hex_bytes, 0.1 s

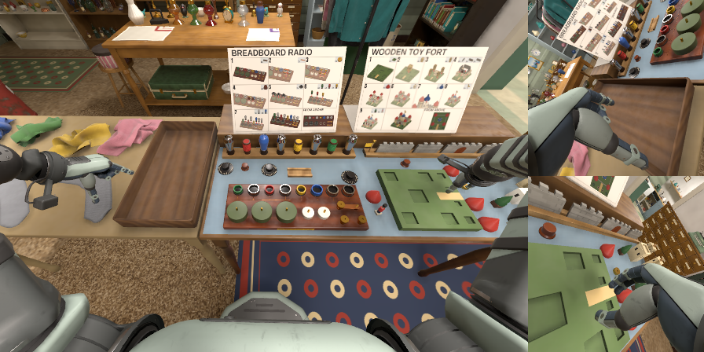R 607 536 352, 0 100 0, 85 0 52, 37, tips 13 14 104, 20 64 106, 5 64 105, -9 34 55. L -381 422 283, 0 100 0, -52 0 -86, 61, tips 12 11 103, 13 -89 104, 5 -36 62, -9 -34 55. Base. Camera 1397, 0 80 59, 100 0 0

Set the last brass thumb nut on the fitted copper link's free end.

8018838177FE8007428908008008008008008008008008008008008008008008008008008003D2800800800800800800800800800800800800800800800
